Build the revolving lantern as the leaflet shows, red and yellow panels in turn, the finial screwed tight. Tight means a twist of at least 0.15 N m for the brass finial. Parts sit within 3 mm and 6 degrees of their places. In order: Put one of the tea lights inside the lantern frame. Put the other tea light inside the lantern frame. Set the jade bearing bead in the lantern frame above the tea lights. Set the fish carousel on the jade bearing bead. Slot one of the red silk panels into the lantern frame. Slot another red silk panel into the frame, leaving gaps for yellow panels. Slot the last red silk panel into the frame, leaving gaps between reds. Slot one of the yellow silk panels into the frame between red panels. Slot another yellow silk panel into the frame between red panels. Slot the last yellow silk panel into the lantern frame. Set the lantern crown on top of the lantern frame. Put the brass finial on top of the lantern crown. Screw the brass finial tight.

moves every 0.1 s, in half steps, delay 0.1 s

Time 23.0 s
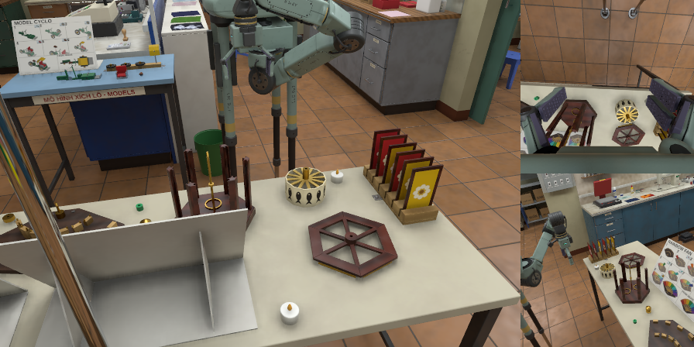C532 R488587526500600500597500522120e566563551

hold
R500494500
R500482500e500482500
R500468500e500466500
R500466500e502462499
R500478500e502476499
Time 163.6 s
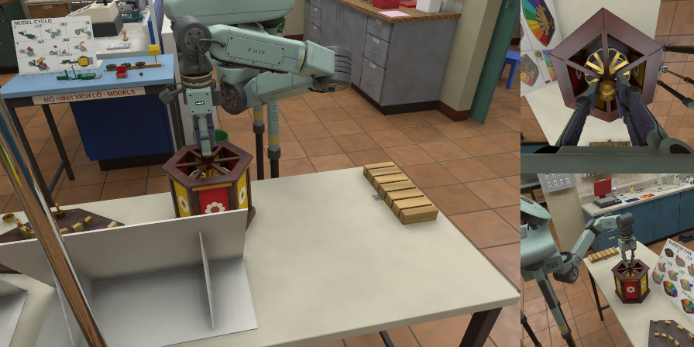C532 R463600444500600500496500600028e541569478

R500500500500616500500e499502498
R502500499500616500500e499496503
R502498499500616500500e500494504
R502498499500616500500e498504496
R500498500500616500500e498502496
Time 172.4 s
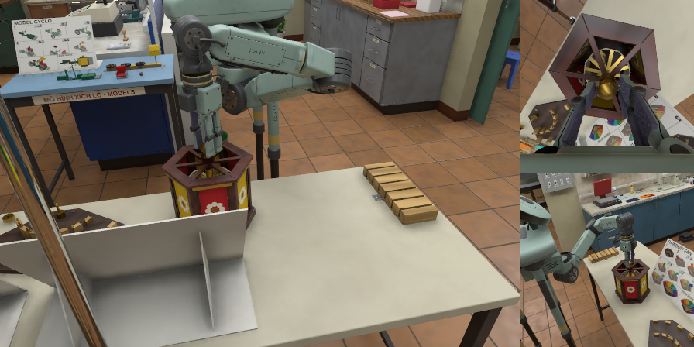C532 R463600444500600500589500454038e541567480

R500500500500382500500e501452535
R500500500500382500500e499476518
R500500500500386500500e500494504
R502500499500386500500e500502500
R500500500500384500500e501504497
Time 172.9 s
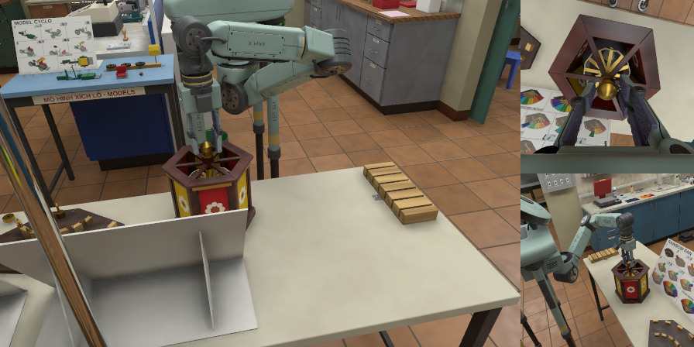C532 R464600444500600500590500544038e541560484

R500500500500386500500e500500500
R500500500500386500500e501498502
R500500500500384500500e500502500
R500500500500386500500e501504497
R500500500500384500500e500500500
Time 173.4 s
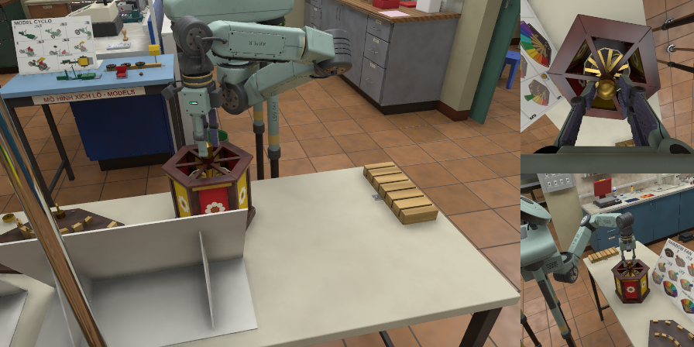C532 R464600444500600501508499600038e541560484

R500500500499386498500e501498502
R500500500499382498500e499502498
R500500500500382500500e501504497
R500500500498384501500e501500502
R500500500500384500500e499496503
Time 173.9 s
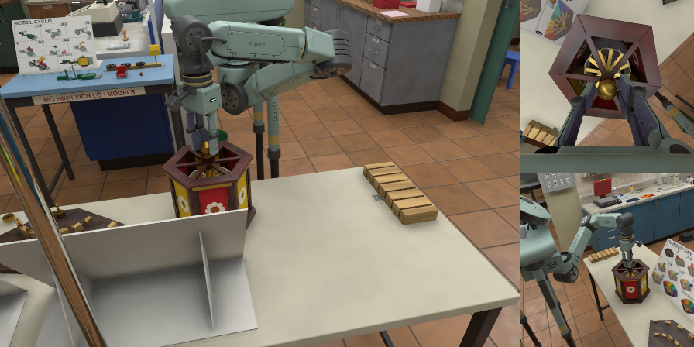C532 R464600444500600500413500549038e541561484

R500500500500384500500e499500498
R500500500500386500500e500504496
R500500500500384500500e500500500
R500500500500384500500e499498503
R500500500500384500500e499502498
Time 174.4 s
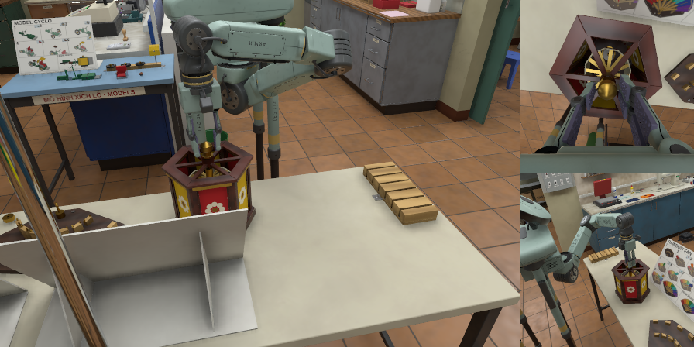C532 R464600444500600500413500450038e541560484

R500500500500386500500e500504496
R500500500500392500500e499494503
R500500500500428500500
hold
R500500500500496500500
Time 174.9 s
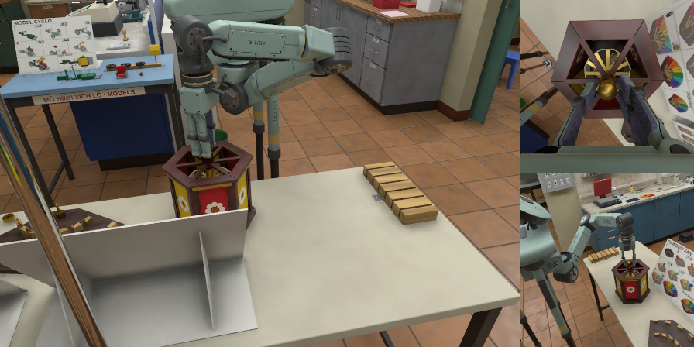C532 R464600444500600500468500405038e541559485

R500500500500500500487
hold
hold
hold
hold
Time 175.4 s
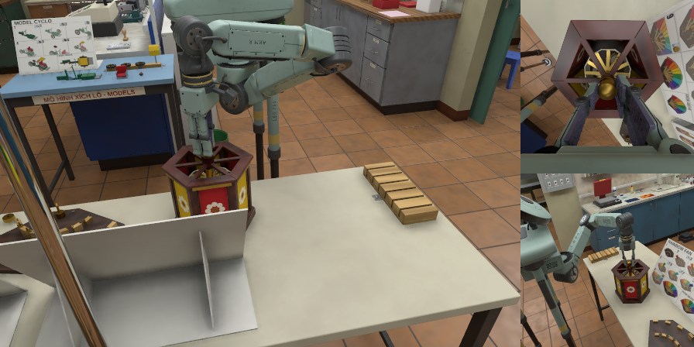C532 R464600444500600500468500405029e541559485

hold
R500500500500546500500
R500500500500592500500e502554462
R500500500500616500500
R500500500500616500500e499538474
R500500500500616500500e499510494
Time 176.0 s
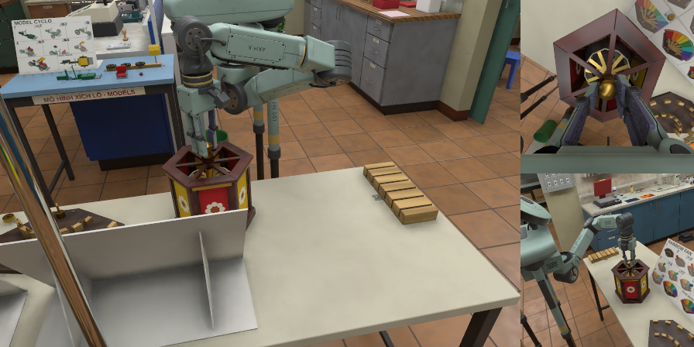C532 R464600444500600500425500434028e541567479

R500500500500618500500e497506495
R500500500500616500500e498504496
R500500500500614500500e500498500
R500500500502614499500e500498500
R500500500502614499500e500500500
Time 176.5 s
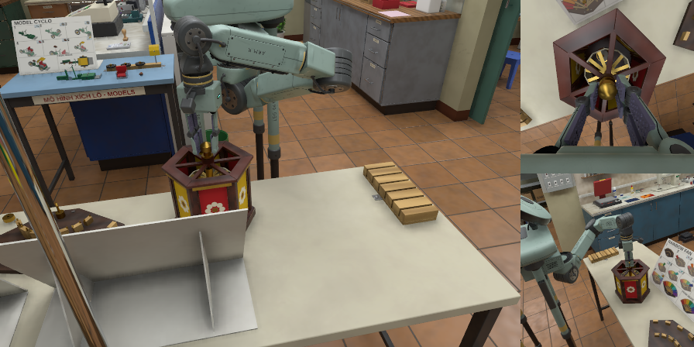C532 R464600444500600500408500540028e541569478

R500500500500616500500e500496504
R501500502500614500500e502504499
R501500502500614500500e500506496
R500500500500618500500e500500500
R500498500500616500500e500494504
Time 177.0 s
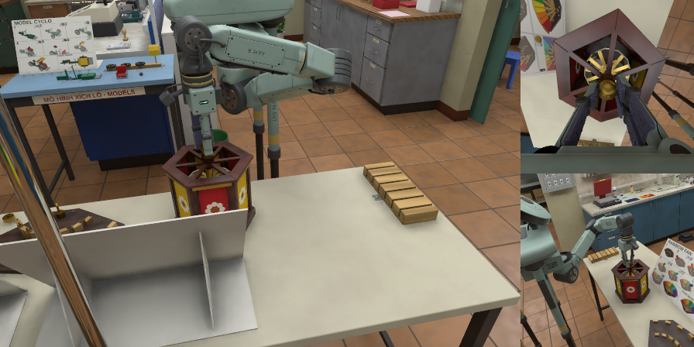C532 R463600444500600500488500599028e541569478

R500498500500614500500e501498502
R500498500500616500500e500498500
R500498500500616500500e499494503
R500498500500616500500e499502498
R500498500500614500500e498504496
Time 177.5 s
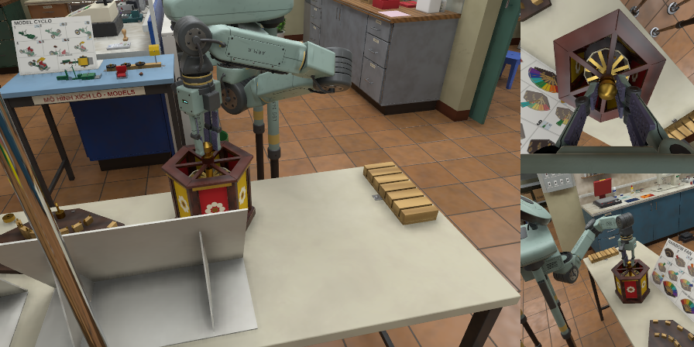C532 R463600444500600500573500569028e541569478

R500498500500614500500e500498500
R500498500500616500500e500492504
R500498500500618500500e498504496
R500498500500618500500e498504496
R500498500500616500500e497516488
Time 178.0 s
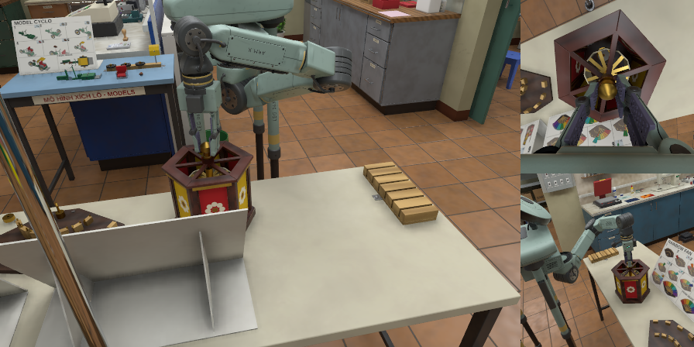C532 R463600444500600500596500473028e541569478

R500498500500606500510
R500498500500570500500
hold
R500500500500504500500
R500500500
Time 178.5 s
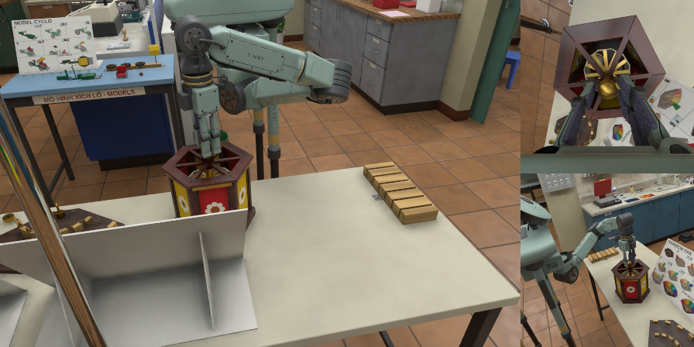C532 R464599444500600500554500416038e540575474

hold
hold
R500500500500454500500
R500500500500408500500e507450534
R500500500500384500500
R500500500500384500500
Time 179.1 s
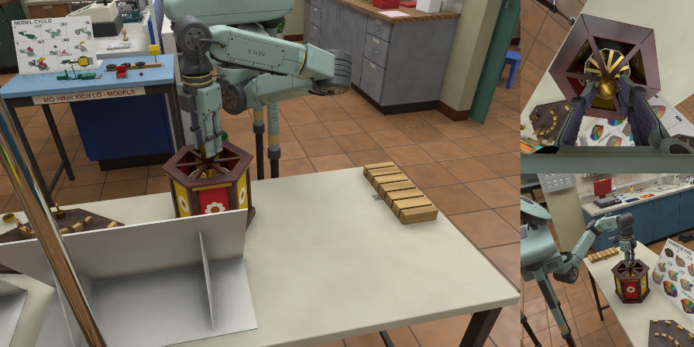C532 R464600444500600500589500454038e541567480

R500500500500384500500
R500500500500382500500e498466525
R500498500500384500500e501492506
R500500500500382500500e503504497
R500500500500384500500e503512492
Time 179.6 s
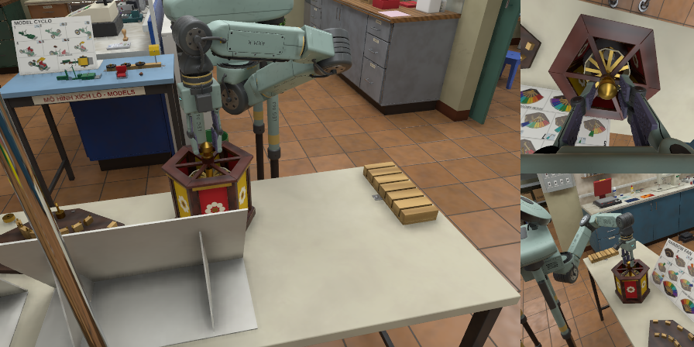C532 R463599444500600500590500544038e541560485

R500500500500382500500e501500502
R500500500500382500500e502498504
R500500500500382500500e501504497
R500500500500384500500e501510493
R500500500499384498500e500500500
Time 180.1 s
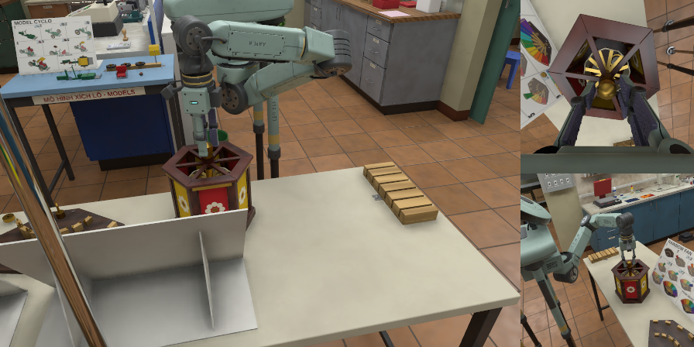C532 R463600444500600500507500600038e541561484

R500500500499380498500e499496503
R500500500500384500500e502502499
R502500499500384500500e501494506
R500500500500384500500e501498502
R500500500500384500500e502502499
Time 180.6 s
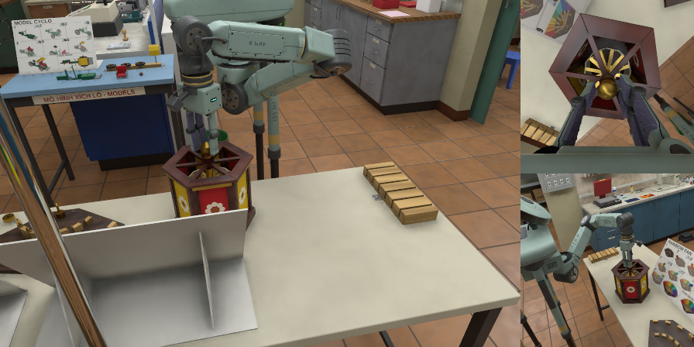C532 R464600444500600500411500546038e541560484

R500500500500384500500e502508495
R500500500500384500500e501506497
R498500501499384498500e500500500
R500500500499382498500e499496503
R500500500500384500500e500500500
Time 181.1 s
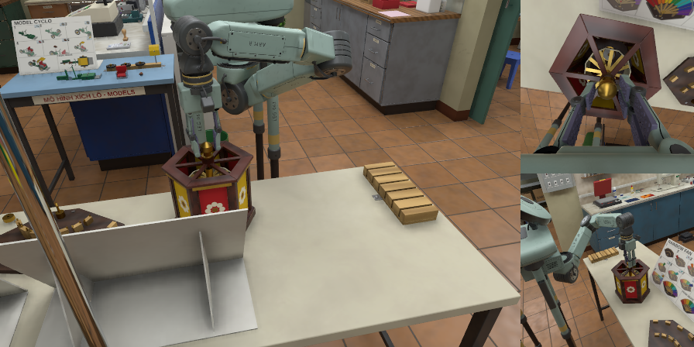C532 R463599444500600500410500457038e541561484

R500500500500384500500e501494506
R500500500500390500500e500494504
R500500500500430500500
R500500500500472500500
hold
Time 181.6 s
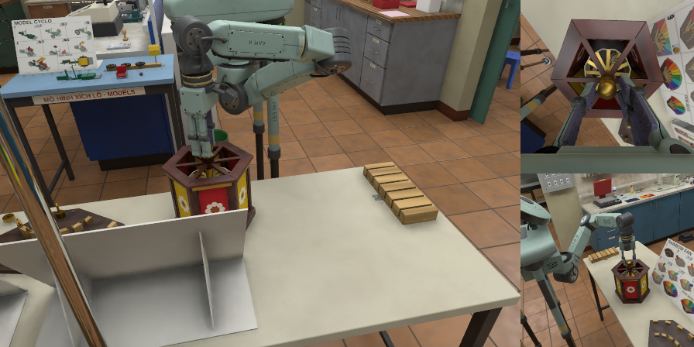C532 R464600444500600500472500404038e541559485

R500500500500500500483
hold
hold
hold
hold
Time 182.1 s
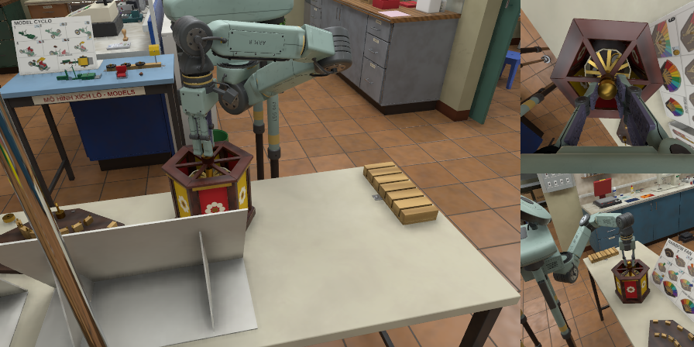C532 R464600444500600500472500404029e541559485

hold
R500500500500500500492
hold
hold
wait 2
R500502500500516500500
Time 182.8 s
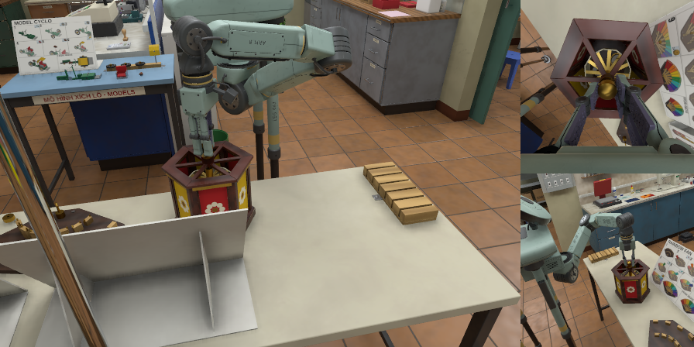C532 R464600444500600500472500404028e541559485

R500504500500536500500e502526481
R500504500500570500500
R500504500500596500500
R500504500500612500500e500542471
R500504500500614500500e500524485
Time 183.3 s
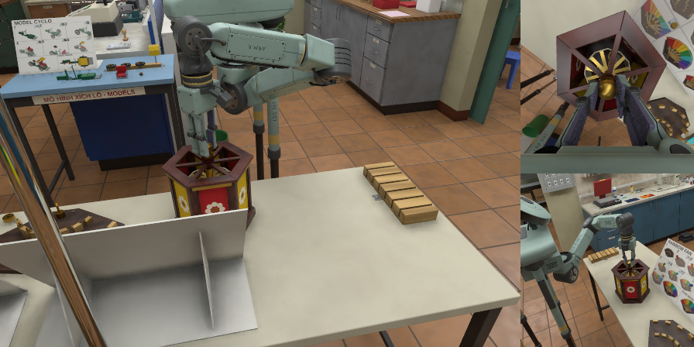C532 R464600444500600500434500425028e541566480

R500504500500616500500e500510496
R500504500500614500500e502504499
R500504500500614500500e502504499
R500504500500616500500e503502501
R500504500502614499500e502496504
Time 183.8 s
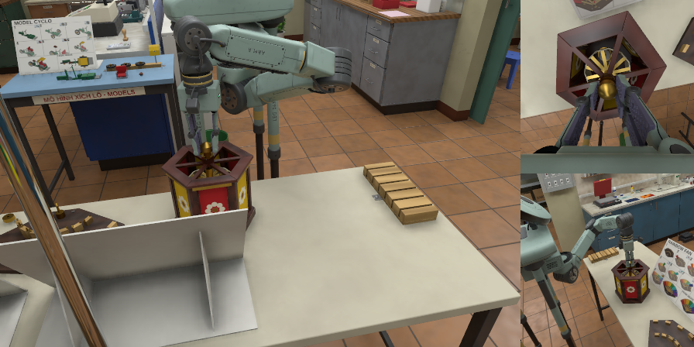C532 R464600444500600500403500526028e541569478

R500504500502616499500e501504497
R500504500500614500500e501506497
R500504500500616500500e501500502
R500504500500616500500e503496505
R500504500502616499500e501504497
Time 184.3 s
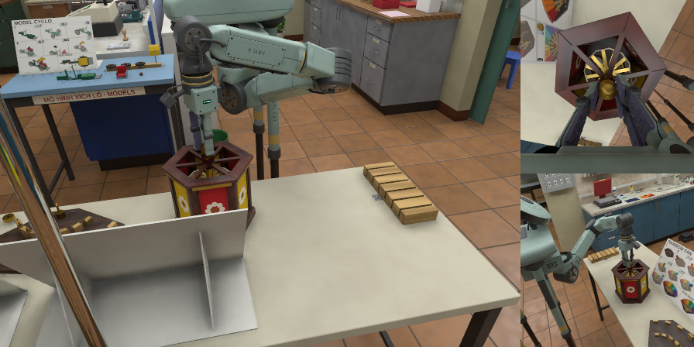C532 R463600444500600500462500593028e541569478

R500504500502616499500e501504497
R500504500500616500500e501500502
R500504500502614499500e501498502
R500504500502616499500e500500500
R500504500502616499500e500500500
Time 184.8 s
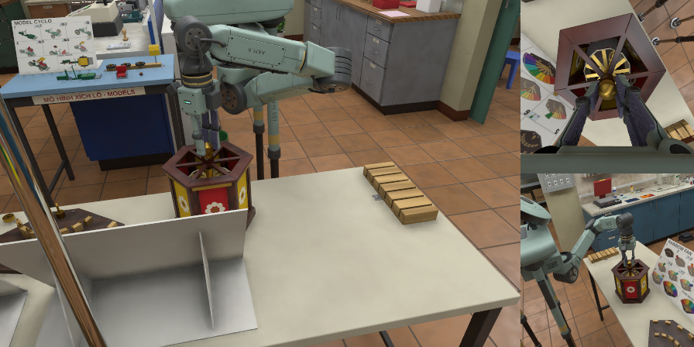C532 R463600444500600500566500575028e541569478

R500504500502616499500e499502498
R500504500502616499500e499502498
R500504500500616500500e501498502
R500504500500614500500e499502498
R500504500500614500500e500506496
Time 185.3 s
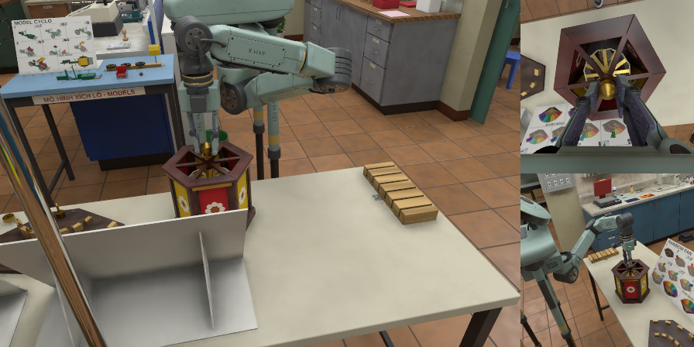C532 R463600444500600500598500482028e541569478

R500504500500614500500
R500504500500610500500e495528480
R500504500500574500500
R500502500500534500500
hold
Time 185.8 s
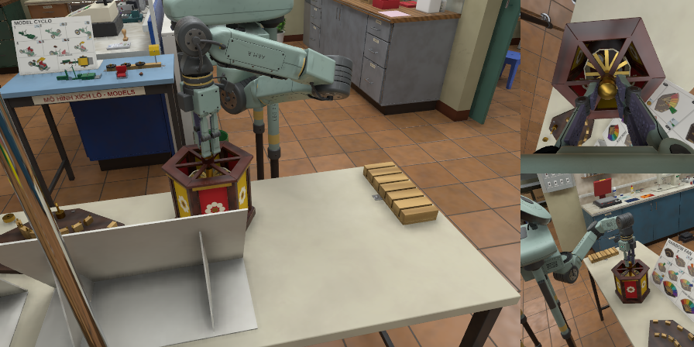C532 R463600444499600500557500418028e541574475

hold
R500502500500502500512
hold
hold
hold
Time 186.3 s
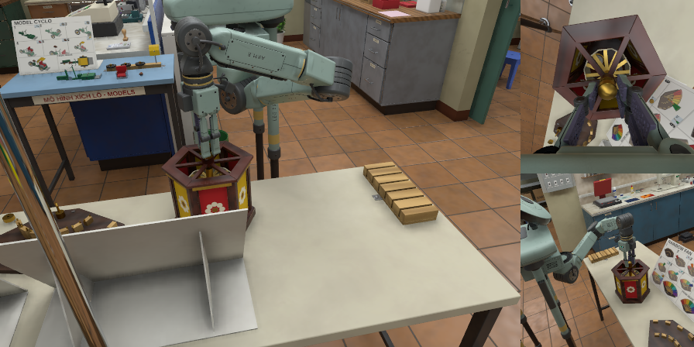C532 R463600444500600500555500417039e541574475

hold
hold
R500486500500500500530
R501468502
R502444508e489464510
R504428518
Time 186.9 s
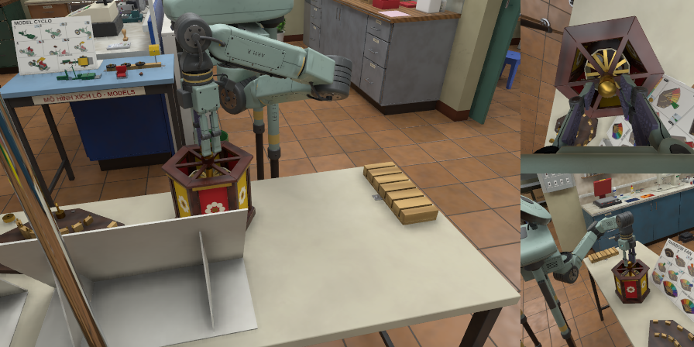C532 R464596444499600500555500416048e540571476

R507428539
R511444557
R512460554
R507476539e506480522
R502488519e502484514
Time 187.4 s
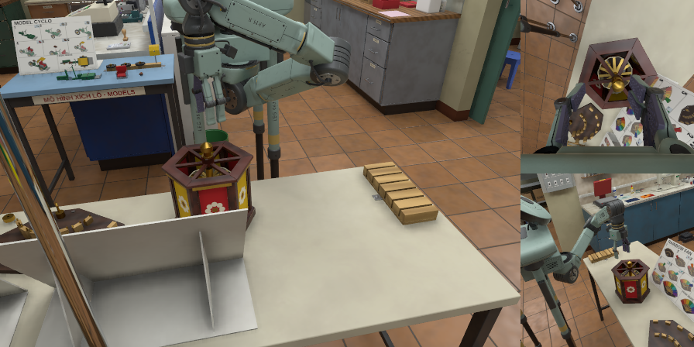C532 R466581455499600499555500416070e541563482

hold
hold
hold
hold
hold
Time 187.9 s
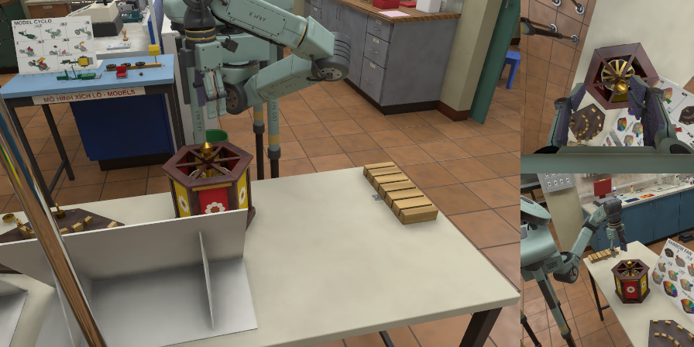C532 R466580456500600500555500416070e541562482

hold
hold
hold
hold
hold
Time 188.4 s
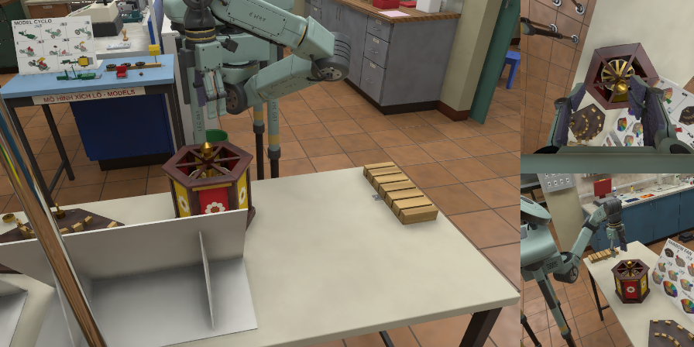C532 R466580456500600500555500416070e541562482

hold
hold
hold
hold
hold
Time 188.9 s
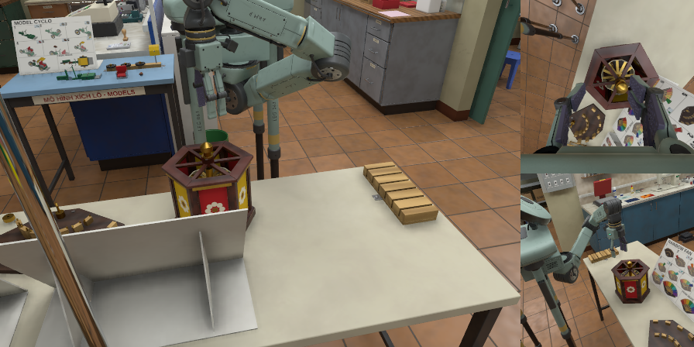C532 R466580456500600500555500416070e541562482

done
